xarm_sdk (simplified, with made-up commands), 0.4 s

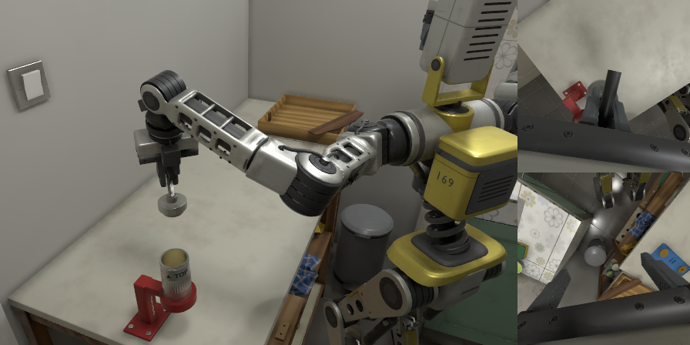R 284 -190 1272, 0 0 -100, 0 100 0, 110. L 137 644 1098, 26 -1 -97, -3 -100 0, 14. Base. Camera -579 773 1533, 78 -36 -51, -41 -91 2
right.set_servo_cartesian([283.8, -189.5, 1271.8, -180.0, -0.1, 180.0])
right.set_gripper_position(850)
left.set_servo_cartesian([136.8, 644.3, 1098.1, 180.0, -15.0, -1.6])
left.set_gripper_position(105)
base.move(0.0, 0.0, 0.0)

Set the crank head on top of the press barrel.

right.set_servo_cartesian([283.7, -189.8, 1271.8, -180.0, 0.0, 180.0])
left.set_servo_cartesian([33.6, 669.4, 1112.4, 179.9, -14.8, -6.0])
left.set_gripper_position(0)
base.move(-0.1, 0.0, 0.0)
